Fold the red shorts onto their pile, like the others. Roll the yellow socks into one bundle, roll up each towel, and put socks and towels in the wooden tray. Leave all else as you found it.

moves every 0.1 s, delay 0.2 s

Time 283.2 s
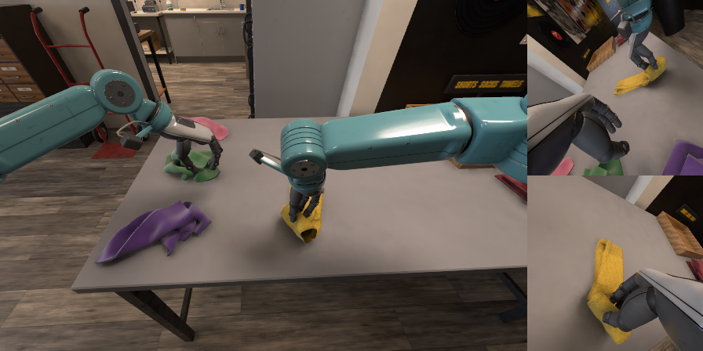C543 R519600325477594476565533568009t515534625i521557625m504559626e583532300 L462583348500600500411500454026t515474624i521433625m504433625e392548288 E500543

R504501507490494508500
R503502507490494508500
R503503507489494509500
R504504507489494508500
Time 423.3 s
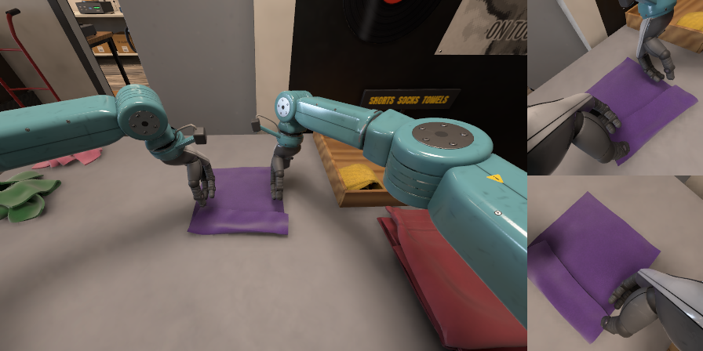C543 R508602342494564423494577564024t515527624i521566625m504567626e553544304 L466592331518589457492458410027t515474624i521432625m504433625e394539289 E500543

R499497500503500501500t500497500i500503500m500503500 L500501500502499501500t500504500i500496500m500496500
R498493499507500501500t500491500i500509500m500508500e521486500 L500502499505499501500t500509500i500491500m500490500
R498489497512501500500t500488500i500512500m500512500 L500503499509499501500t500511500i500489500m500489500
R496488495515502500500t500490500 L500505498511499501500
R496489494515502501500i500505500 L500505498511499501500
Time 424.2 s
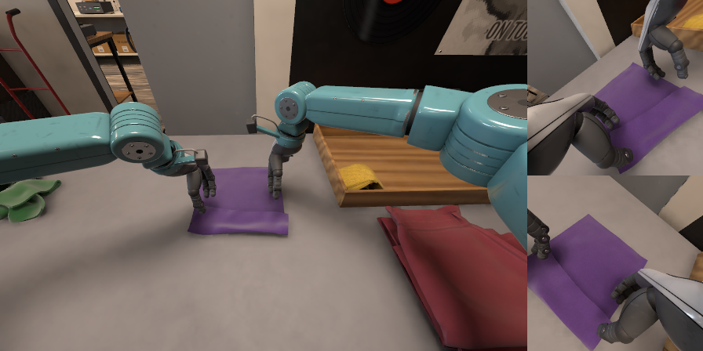C543 R506597341491582444495556583049t515515624i521579625m504579626e569533303 L466595331516596476495477403050t515486624i521421625m504421625e390540286 E500543

R496499492515502501500e510485495 L500506499508499501500
R496501491515501500500e506487496 L500505499508499501500
R497502490515501500500e503490497 L500505499508499501500
R497503490516502501500e503491497 L500505499507499501500
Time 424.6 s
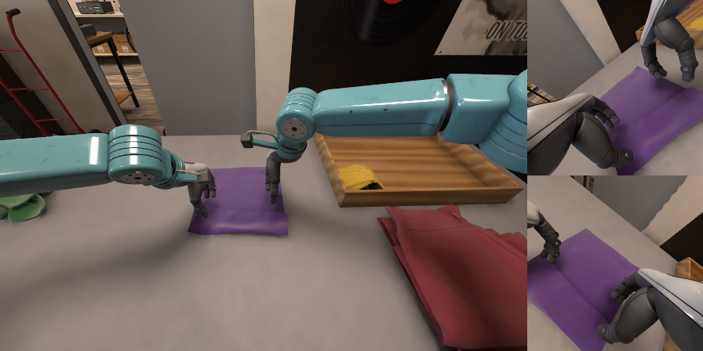C543 R504596338489594468496532595050t515514624i521579625m504579626e576525301 L466597331515599491498492400050t515486624i521421625m504421625e389543285 E500543

R497504489516502501500 L500505498507499501500
R496507488515502500500 L500505499506499501500
R496508488515502500500 L500504500506499501500
R497508490512501500500 L500504499505499501500
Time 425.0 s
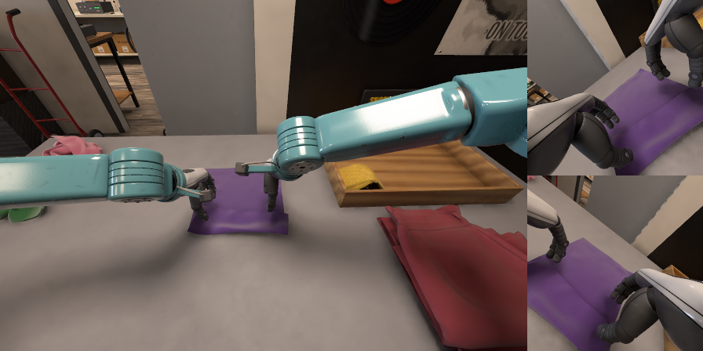C543 R502597334488599492498508600050t515514624i521579625m504579626e576522300 L466599331513599503499503400050t515486624i521421625m504421625e388545284 E500543

R499506493509501500500
R499503496505500501500 L501501500501500500500
Le501497501
hold
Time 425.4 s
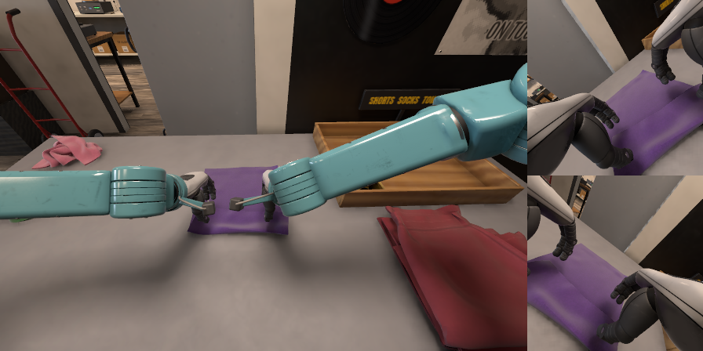C543 R502600331488599507500492600050t515514624i521579625m504579626e574524301 L466600331512599508500508400050t515486624i521421625m504421625e388546284 E500543

hold
R500503499499500499500 L500503499
R500506497 L500505499499500501500
R500509495498500499500 L500508498498500501500
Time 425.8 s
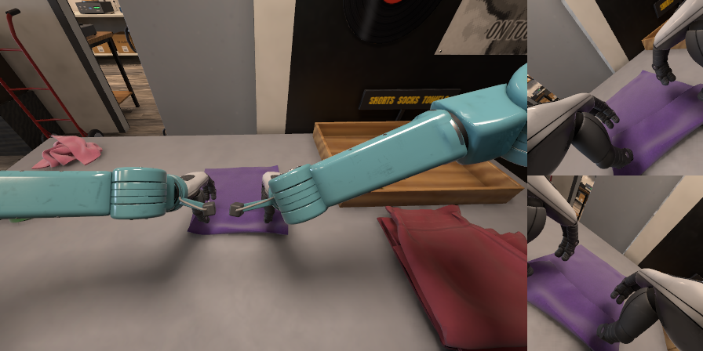C543 R501600331487599509500491600050t515514624i521579625m504579626e574524301 L466600331512599509500509400050t515486624i521421625m504421625e389545285 E500543

R500510493497500499500e496501501 L501510498497500501500
R500511493497500499500 L501512497497500501500
R500511493497500500500 L501512497497500500500
R500509494497500500500 L500509498497500500500
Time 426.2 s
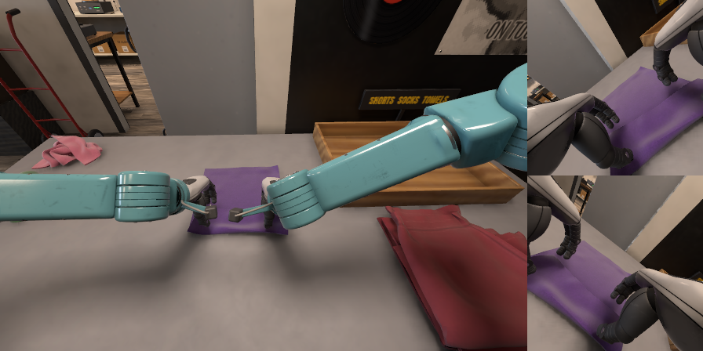C543 R501604328489599505500494600050t515514624i521579625m504579626e572526301 L466604330511599505500505400050t515486624i521421625m504421625e390547285 E500543

R500506496 L500506499
R500503498499500499500
hold
R500500500
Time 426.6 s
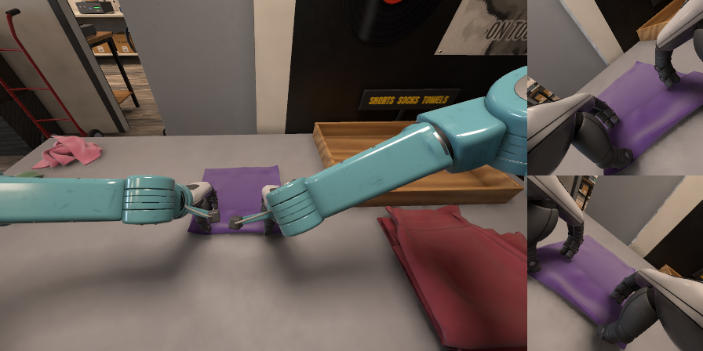C543 R501608326489599502500498600050t515514624i521579625m504579626e572528302 L466608329511599502500502400050t515486624i521421625m504421625e390548286 E500543

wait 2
R500502500 L500502500499500500500
R500505500 L500505500
R500506500499500500500 L500506500
R500505500 L500505500
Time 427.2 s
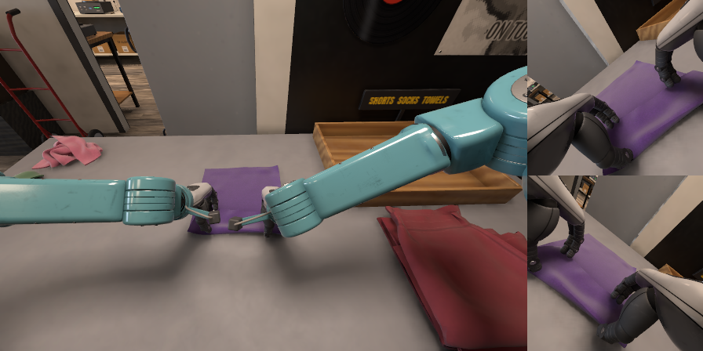C543 R501609326490599502500498600050t515514624i521579625m504579626e572529302 L466609329511599501500501400050t515486624i521421625m504421625e390549286 E500543

R500505500 L500505500499500500500
R500505500 L500505500
R500505501499500500500 L500505500
R500506500 L500506500
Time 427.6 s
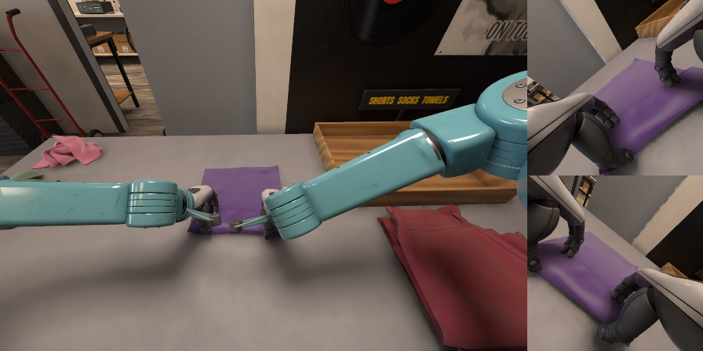C543 R501611326490599501500499600050t515514624i521579625m504579626e572530302 L466611329511599500500500400050t515486624i521421625m504421625e390550286 E500543

R500500500500500500500m500501500 L500500500
Li500500501
Lm501499501
Ri500501500
